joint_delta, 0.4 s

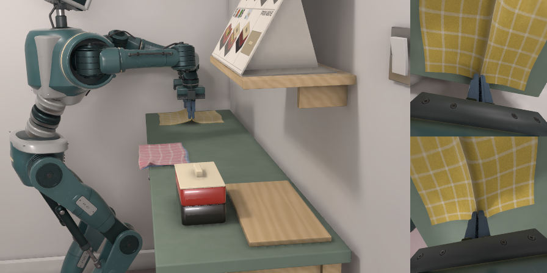R joints 89 10 -102 71 -86 75 -6, 524 0 834, 3 7 -100, 92 -40 0, 2. L joints 95 20 -120 49 -63 72 -91, 613 203 834, -2 -6 -100, -92 40 0, 2. Torso joints 331. Base. Camera -484 -1888 1281, 48 84 -24, 87 -50 -2

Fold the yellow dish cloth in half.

R530508517513518530503498 L534508509518502530510498 B500500500
